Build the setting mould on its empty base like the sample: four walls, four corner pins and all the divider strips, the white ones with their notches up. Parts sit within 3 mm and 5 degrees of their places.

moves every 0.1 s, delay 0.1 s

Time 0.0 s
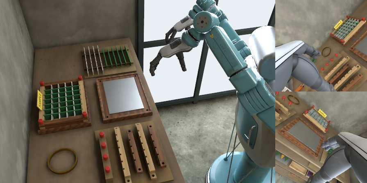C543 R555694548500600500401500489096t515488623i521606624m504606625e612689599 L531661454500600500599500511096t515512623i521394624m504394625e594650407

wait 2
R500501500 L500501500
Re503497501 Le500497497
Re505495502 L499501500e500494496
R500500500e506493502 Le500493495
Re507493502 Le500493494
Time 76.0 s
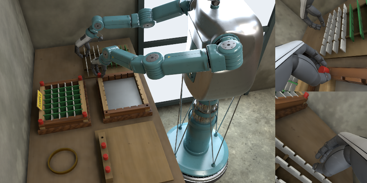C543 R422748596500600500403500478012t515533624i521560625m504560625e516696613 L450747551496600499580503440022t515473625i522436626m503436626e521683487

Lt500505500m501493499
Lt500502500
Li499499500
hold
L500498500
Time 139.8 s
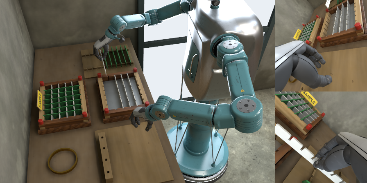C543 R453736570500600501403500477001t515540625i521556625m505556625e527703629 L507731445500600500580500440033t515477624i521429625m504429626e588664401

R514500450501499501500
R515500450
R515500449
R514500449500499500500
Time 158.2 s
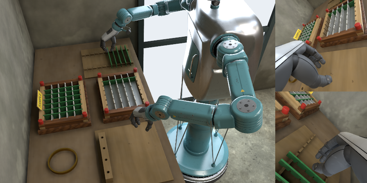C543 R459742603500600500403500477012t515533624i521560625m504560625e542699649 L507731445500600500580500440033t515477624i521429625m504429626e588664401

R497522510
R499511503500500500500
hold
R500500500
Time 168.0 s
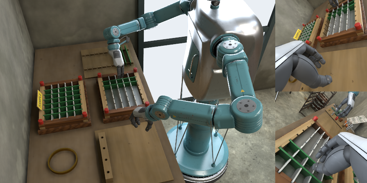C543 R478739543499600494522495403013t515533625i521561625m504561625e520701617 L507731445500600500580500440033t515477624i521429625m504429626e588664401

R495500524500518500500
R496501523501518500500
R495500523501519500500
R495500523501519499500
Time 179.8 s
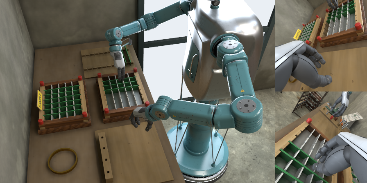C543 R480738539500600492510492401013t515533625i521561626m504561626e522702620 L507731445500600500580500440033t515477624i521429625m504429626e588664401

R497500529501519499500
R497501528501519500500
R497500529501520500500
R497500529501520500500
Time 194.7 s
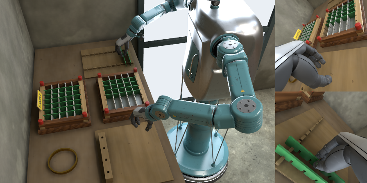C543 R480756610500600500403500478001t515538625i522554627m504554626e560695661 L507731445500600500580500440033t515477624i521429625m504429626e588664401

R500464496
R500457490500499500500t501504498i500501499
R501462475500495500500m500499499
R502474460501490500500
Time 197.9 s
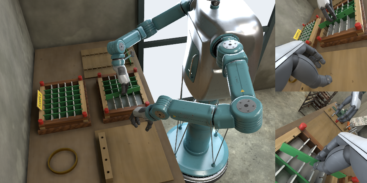C543 R485741509497600498526499403002t514536625i521550625m504555625e516700592 L507731445500600500580500440033t515477624i521429625m504429626e588664401

hold
R500500500499503500500
R500500500499507499500
R500500500499508498500
R500500500500508498500
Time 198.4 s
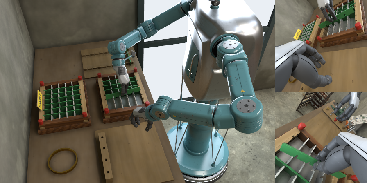C543 R485741509498600497519498402002t514536625i521550625m504555625e517702593 L507731445500600500580500440033t515477624i521429625m504429626e588664401

R500500499500508499500
R500500499500508499500e501500505
R500500500499508498500
R500500500499508498500
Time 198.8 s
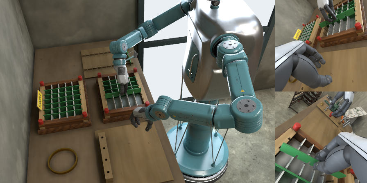C543 R485741509500600497508497400002t514536625i521550625m504555625e517702595 L507731445500600500580500440033t515477624i521429625m504429626e588664401

R500502500500505499500
R500503500
R500506500
R501507500
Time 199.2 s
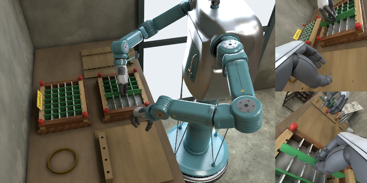C543 R485742509501600497502497400002t514536625i521550625m504555625e518703595 L507731445500600500580500440033t515477624i521429625m504429626e588664401

R502505500
R502503500
R501504500500500498500
R500506500500500497500
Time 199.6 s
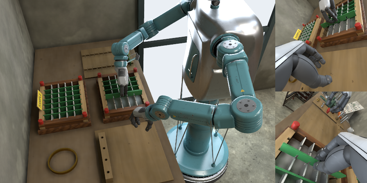C543 R486744509501600497502497400002t514536625i521550626m504555625e518704595 L507731445500600500580500440033t515477624i521429625m504429626e588664401

R498509500501500497500
R497512500
R498513500
R499512500
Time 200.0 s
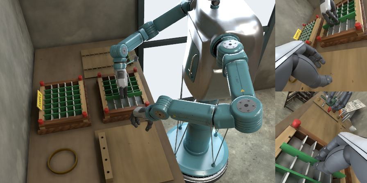C543 R485748509504600498502498400002t514536625i521550626m504555625e519705593 L507731445500600500580500440033t515477624i521429625m504429626e588664401

R500509500
R500506500
R499505500
Rm500501501
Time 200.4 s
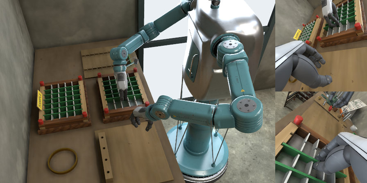C543 R486751509504600497502497400001t514536625i521550626m504554624e520706593 L507731445500600500580500440033t515477624i521429625m504429626e588664401

R499504501501501499500
hold
hold
R499502501
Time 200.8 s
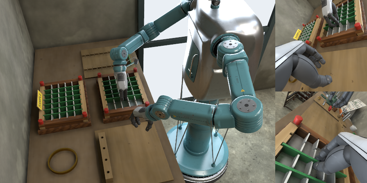C543 R485751509504600497502497400001t514536625i521550625m504554624e520706593 L507731445500600500580500440033t515477624i521429625m504429626e588664401

R499499501t501504499
Rt500501500i500501500m500501500
Rt500499500m500500499
Rt500499500i500502501m500501500
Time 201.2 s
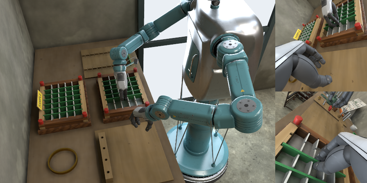C543 R485750509505600498501498400003t514534625i521550625m504554624e519705593 L507731445500600500580500440033t515477624i521429625m504429626e588664401

R500500500t500498500i500503501m500502500
Rt500498500i500505501m500503500
Rt501495499i500511501m500506500
Rt501498500i500513501m500508501
Rt501500500i500509500m500508502
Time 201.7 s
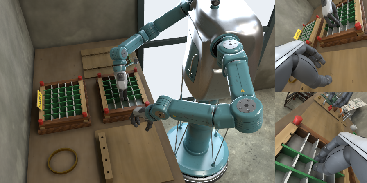C543 R485750509505600498501498400008t514532625i520553626m504557624e519705593 L507731445500600500580500440033t515477624i521429625m504429626e588664401

Rt501502500i501503498m500507502
hold
R499500500m499504501
R499499500
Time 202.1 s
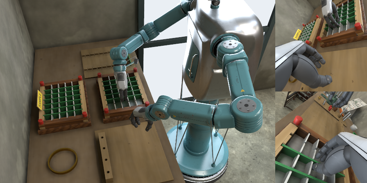C543 R486750509505600498501498400014t515533624i521561626m505563625e519705593 L507731445500600500580500440033t515477624i521429625m504429626e588664401

Rm499502501
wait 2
Rm500501501
R499498499
R499488500m499500500
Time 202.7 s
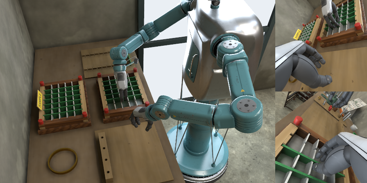C543 R486750509505600498501498400015t515533624i521561626m504564626e519705593 L507731445500600500580500440033t515477624i521429625m504429626e588664401

R499477502m499500500
R500472516500501500500m500498500
R501473531500504500500m501497500
R501483542500510500500m501497499
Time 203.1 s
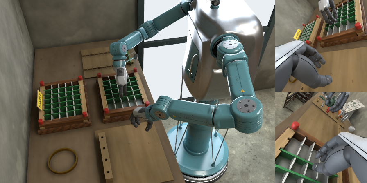C543 R485741513504600498500498400014t515533624i521561626m504563626e518703600 L507731444500600500580500440033t515477624i521429625m504429626e588664401

R501494546500515500500
R501500546500518500500
R500501544500519500500
R501501542501519500500e517500541
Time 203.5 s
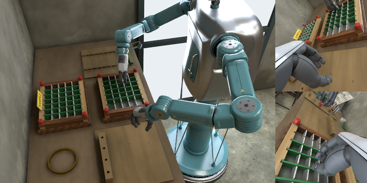C543 R486738532503600497478497403013t515533624i521561626m504561625e524705620 L507731445500600500580500440033t515477624i521429625m504429626e588664401

R501500542501519500500
R501500542501520500500
R501500542501520500500
R501501542501519500500
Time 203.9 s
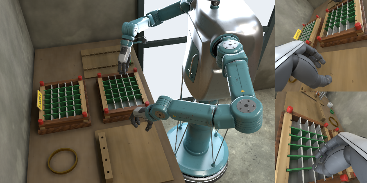C543 R486738550502600497451498413013t515533624i521561626m504561625e533704635 L507731445500600500580500440033t515477624i521429625m504429626e588664401

R500501542501519500500
R500500541501519500500
R501500541501519500500
R501500542501519500500
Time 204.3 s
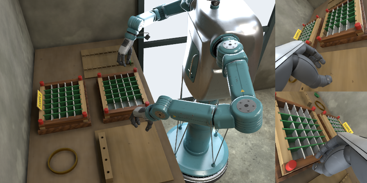C543 R486738566501600497431499428013t515533624i521561626m504561625e540702645 L507731445500600500580500440033t515477624i521429625m504429626e588664401

R501501542501519500500
R501500542501519500500
R500500542501519500500
R500501543501519500500
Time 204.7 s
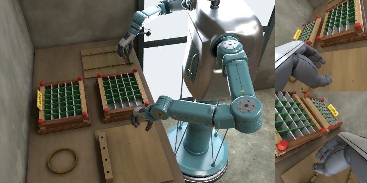C543 R486738586500600498412499453013t515533624i521561626m504561625e552695657 L507731445500600500580500440033t515477624i521429625m504429626e588664401

R501503544501519500500
R501508545501515500500
R500514543501510500500
R500522532
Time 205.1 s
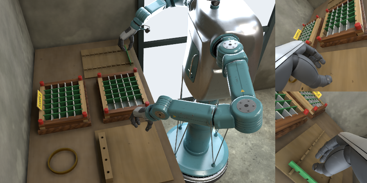C543 R486740605500600500403500475013t515533624i521561626m504561625e561685665 L507731445500600500580500440033t515477624i521429625m504429626e588664401

R500525518
R501517507
hold
R500501500
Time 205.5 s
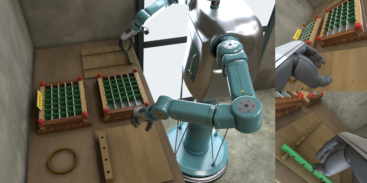C543 R486748612500600500403500477013t515533624i521561626m504561625e563685666 L507731445500600500580500440033t515477624i521429625m504429626e588664401

hold
hold
R500510500
R500519499
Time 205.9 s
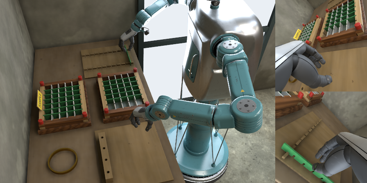C543 R486749612500600500403500477013t515533624i521561626m504561625e563686665 L507731445500600500580500440033t515477624i521429625m504429626e588664401

R501520499
R500515500
R500509500
hold
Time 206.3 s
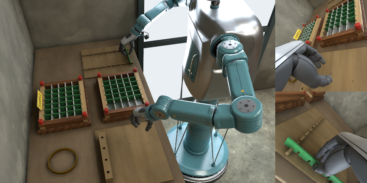C543 R487756612500600500403500477013t515533624i521561626m504561625e563690664 L507731445500600500580500440033t515477624i521429625m504429626e588664401

hold
Rt500503500i500496500m500498500
Rt500505500i500494500m500495500
Rt500505500i500494500
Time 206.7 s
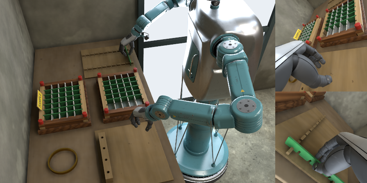C543 R487756611500600500403500477008t515535625i521558626m504559625e563690664 L507731445500600500580500440033t515477624i521429625m504429626e588664401

Rt500505500i500494500m500495500
Rt500505500i500494500m500495500
Rt500500499i500498499m500495500
Rt500503499i499496499m500500499
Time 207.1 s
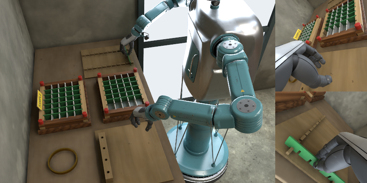C543 R487756611500600500403500477001t515537625i522553626m504554626e563690664 L507731445500600500580500440033t515477624i521429625m504429626e588664401

hold
R500498500m500502500
R500490500i500498499
R500479500
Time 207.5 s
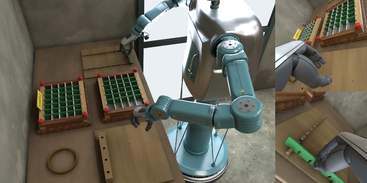C543 R487754612500600500403500477002t515537625i521553626m504555625e563689664 L507731445500600500580500440033t515477624i521429625m504429626e588664401

R500466498
R500459493
R500462478500498500500
R500472463500494499500
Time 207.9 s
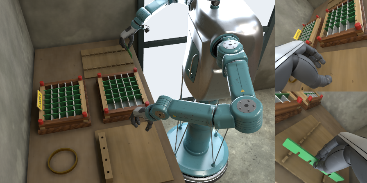C543 R487739607500600500403500476002t515538625i521553626m504556626e561684665 L507731445500600500580500440033t515477624i521429625m504429626e588664401

R500485456500488500500
R500494456500484500500e478521482
R500499459500482500500
R500500462501481500500
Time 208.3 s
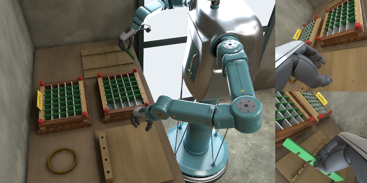C543 R487735589500600500410500457002t515538625i521553626m504556626e552694658 L507731445500600500580500440033t515477624i521429625m504429626e588664401

R500501462500481501500
R500500463500482501500
R500500463500482500500
R500500463500481500500t501503499m500498499
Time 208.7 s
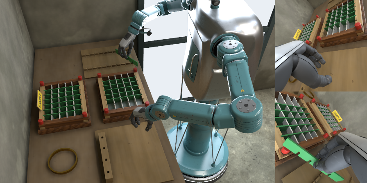C543 R487735574499600501425500434002t515538625i521553626m504556626e544700649 L507731445500600500580500440033t515477624i521429625m504429626e588664401

R500500462500481501500
R500499463500482501500
R500499463500482500500
R501500463500481500500
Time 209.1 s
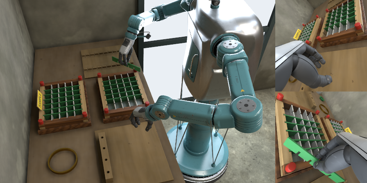C543 R487735558498600501446500416001t515538625i521553626m504555625e535703639 L507731445500600500580500440033t515477624i521429625m504429626e588664401

R501500463499481501500
R500500463499482501500
R500500463500482500500
R500500462500481500500
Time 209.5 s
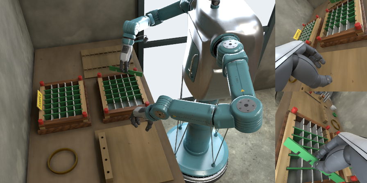C543 R487736542497600500471499404001t515538625i521553626m504555625e526704626 L507731445500600500580500440033t515477624i521429625m504429626e588664401

R500499463499481501500
R500499463499482501500
R501500463500482501500
R500500462500482500500
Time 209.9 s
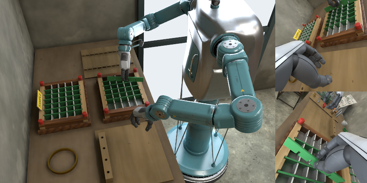C543 R487735528497600499494499400001t515538625i521553626m504555625e521703616 L507731445500600500580500440033t515477624i521429625m504429626e588664401

R500500461500482500500
R500500459499482501500
R501502459499486501500
R501505462500492500500
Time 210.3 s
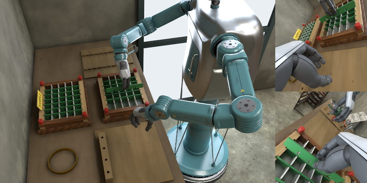C543 R487736511497600498520498402001t515538625i521553626m504555625e516700598 L507731445500600500580500440033t515477624i521429625m504429626e588664401

R500511473500496500500
R500515484
R500512494
hold
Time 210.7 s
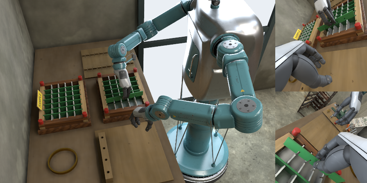C543 R487740501497600498526498403001t515538625i521553626m504555625e516698585 L507731445500600500580500440033t515477624i521429625m504429626e588664401

hold
hold
R500501500498503501500
R500502501497506500500
R500502501496507500500
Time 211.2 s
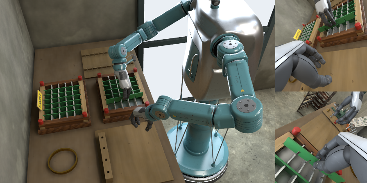C543 R487741501496600496523497403001t515538625i521553626m504555625e517700586 L507731445500600500580500440033t515477624i521429625m504429626e588664401

R500503501496506500500
R500505501497504500500
R501507500
R501505500
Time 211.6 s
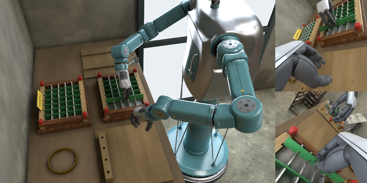C543 R487743501496600491516492402001t515538625i521553626m504555625e518703589 L507731445500600500580500440033t515477624i521429625m504429626e588664401

R502503500
R502504500501500499500
R500506500501500497500
R498509500501500497500
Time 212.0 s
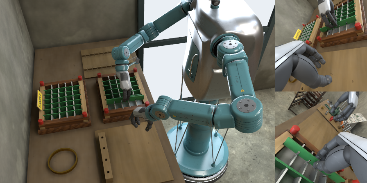C543 R488744501496600492516493401001t515538625i521553626m504555625e519704589 L507731445500600500580500440033t515477624i521429625m504429626e588664401

R497512500500500498500
R499513499500500499500
R500511500
R500509500
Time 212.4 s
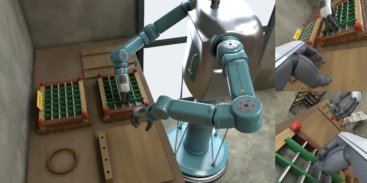C543 R487749501500600492515493401001t515538625i521553626m504555625e520704587 L507731445500600500580500440033t515477624i521429625m504429626e588664401

R499506500
R500503500
hold
hold
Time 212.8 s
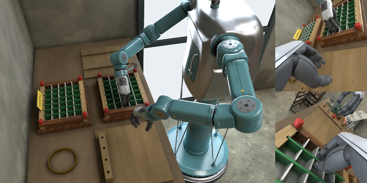C543 R487752501500600493515493401001t515538625i521553626m504555625e520705586 L507731445500600500580500440033t515477624i521429625m504429626e588664401

hold
Rt500502500i500499500m500499500
Rt501500500i500499500m500499500
Rt500499500i500501500m500501500
Rt500498500i500502500m500502500
Rt500498500i500503500m500503500
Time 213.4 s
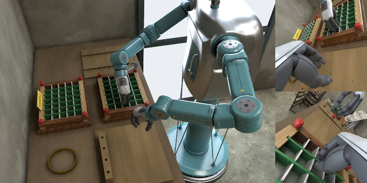C543 R487752501500600493515493401004t515536625i521554626m504556625e520705587 L507731445500600500580500440033t515477624i521429625m504429626e588664401

Rt500497500i500503500m500504500
Rt500497500i500507500m500504500
Ri500505500
hold
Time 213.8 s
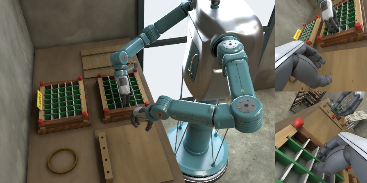C543 R487752501500600493515493401012t515533625i521560626m504560625e520705587 L507731445500600500580500440033t515477624i521429625m504429626e588664401

Ri500501500
Ri500500499
hold
R500495500
R500485500
R500472500
